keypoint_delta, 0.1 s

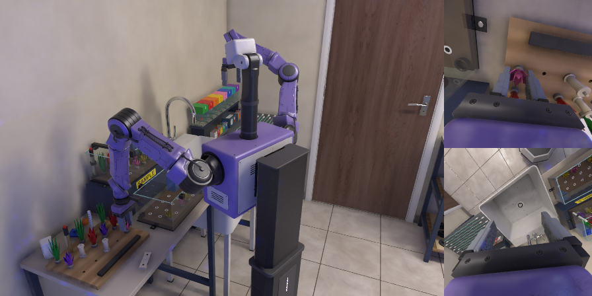R 48 391 1681, 0 100 0, -72 0 -70, 94. L -423 894 1174, 0 100 0, -40 0 -91, 34. Base. Camera 929, 0 41 91, 100 1 0

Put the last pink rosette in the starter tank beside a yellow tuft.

R500500500 L500492500501500503497500495 B500500500
